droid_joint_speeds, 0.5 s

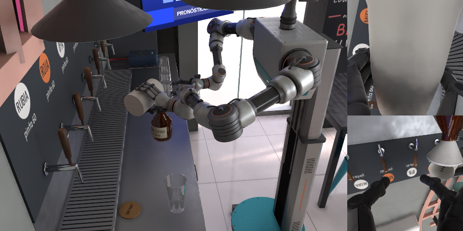R joints 68 66 -125 136 114 75 -149, 500 -279 201, 96 27 10, -27 96 0, 54, tips 0 -37 145, 23 103 129, 0 35 147, -23 102 129. L joints 77 31 -96 109 157 44 -75, 679 -14 290, 81 -59 -1, -3 -4 -100, 100, tips 0 63 145, 23 -54 147, 0 -54 147, -23 -54 147. Torso joints 852. Base. Camera 613 1325 1008, -5 -85 -53, -100 8 -4

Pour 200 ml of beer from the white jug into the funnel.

[0.00, 0.00, 0.00, 0.00, 0.00, 0.00, 0.00, 0.57, 0.000, 0.000, 0.000, 0.000, 0.000, 0.000, 0.000, 0.000, 0.000, 0.000, 0.000, 0.000, 0.03, 0.00, -0.03, 0.01, 0.02, 0.02, -0.06, 0.33, 0.000, 0.000, 0.000, 0.000, 0.000, 0.000, 0.000, 0.000, 0.000, 0.000, 0.000, 0.000, 0.000, 0.000, 0.000, 0.000]
